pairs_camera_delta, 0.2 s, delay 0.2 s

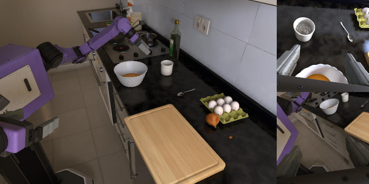R -268 71 505, 17 -19 97, 97 19 -14, 94. L 52 -252 1145, 71 63 32, 1 45 -89, 94. Camera 671, -2 -81 -59

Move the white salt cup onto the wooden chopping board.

R: position x=+0 y=+0 z=+0 rotation rx=+0.0 ry=-0.1 rz=+0.0 | L: position x=+89 y=+31 z=+55 rotation rx=+5.8 ry=-11.4 rz=+2.0
